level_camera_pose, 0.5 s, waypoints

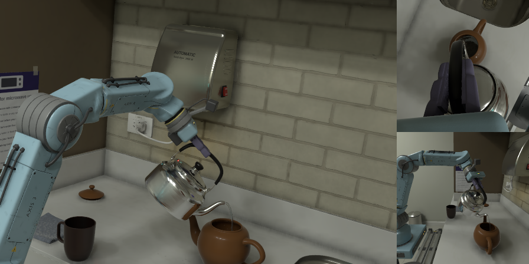R 52 334 1231, 71 71 4, 5 1 -100, 15. Base. Camera 1524, 2 23 97, 99 -10 0
R513583558571571504505501400015 B500500500

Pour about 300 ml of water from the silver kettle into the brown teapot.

R506585557584554505505501400000
